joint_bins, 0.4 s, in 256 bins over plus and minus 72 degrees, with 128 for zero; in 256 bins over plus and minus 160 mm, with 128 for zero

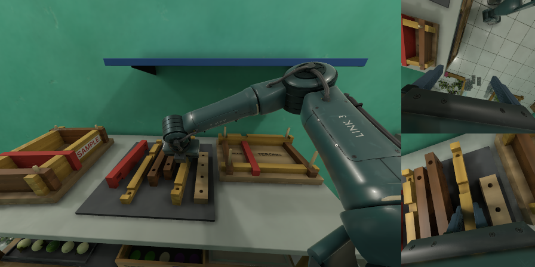R joints 118 26 -121 104 -102 74 106, 533 -153 902, 47 -25 -85, -48 -88 0, 24. L joints 156 55 -129 76 -61 116 -95, 400 422 1156, 0 -1 -100, -94 34 0, 110. Torso joints 283. Base. Camera 113 -36 1239, 81 -34 -47, -39 -92 0

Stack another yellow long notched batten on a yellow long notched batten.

130 128 129 128 130 129 126 1 128 128 128 128 128 128 128 255 128 128 128 128
